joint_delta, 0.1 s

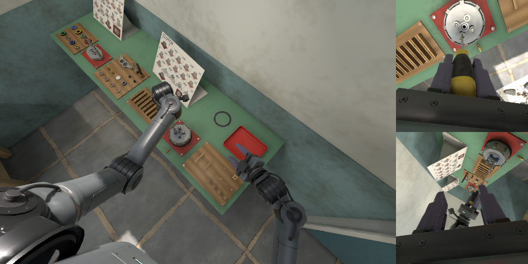R joints -1 6 -12 101 -52 -34 -34, 467 6 1133, 45 72 -54, -79 4 -61, 52. L joints 18 6 1 75 58 -96 65, 497 363 1047, 1 0 -100, -81 -58 -1, 31. Torso joints 729. Base. Head 31 67. Camera 210 30 1838, 34 20 -92, 52 -86 0

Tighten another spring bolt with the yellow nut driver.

R500500500500499500501500 L522503479470605497686469 B500500500 E499500
